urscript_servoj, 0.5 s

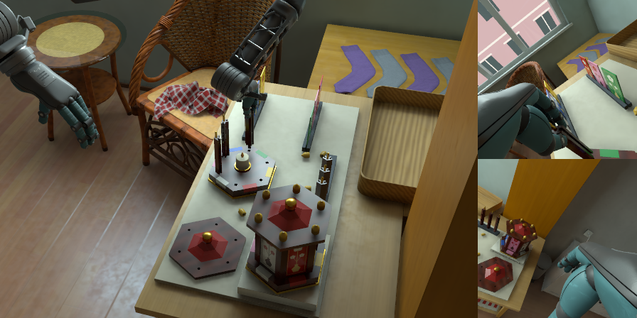R joints 26 68 -10 116 78 -77 1, 501 -345 487, 1 -1 -100, 87 50 0, 96, tips 15 -12 123, 21 106 124, 4 106 125, -13 107 122. L joints 73 27 -112 96 88 -102 -156, 358 182 194, -7 8 -99, 64 -77 -10, 6, tips 15 -36 124, 24 -57 125, 6 -57 125, -10 -43 56. Torso joints 550. Base. Camera 1364 -538 1165, -60 41 -68, 57 82 -1
servoj([0.4580, 1.1836, -0.1728, 2.0226, 1.3610, -1.3469, 0.0097]) # right
rq_move(0) # right
set_thumb([0.015, -0.012, 0.123]) # right
set_index([0.021, 0.106, 0.124]) # right
set_middle([0.004, 0.106, 0.125]) # right
set_ring([-0.013, 0.107, 0.122]) # right
servoj([1.2826, 0.4699, -1.9613, 1.6733, 1.5405, -1.7830, -2.7241]) # left
rq_move(238) # left
set_thumb([0.015, -0.036, 0.124]) # left
set_index([0.024, -0.057, 0.125]) # left
set_middle([0.006, -0.057, 0.125]) # left
set_ring([-0.010, -0.043, 0.056]) # left
set_torso([0.550])
set_base([0.000, 0.000, 0.0000])

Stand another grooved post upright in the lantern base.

servoj([1.2730, 0.4865, -1.9518, 1.6690, 1.5383, -1.7578, -2.7257]) # left
rq_move(255) # left
set_thumb([0.017, -0.046, 0.121]) # left
set_index([0.023, -0.051, 0.123]) # left
set_middle([0.006, -0.052, 0.123]) # left
set_ring([-0.010, -0.042, 0.056]) # left
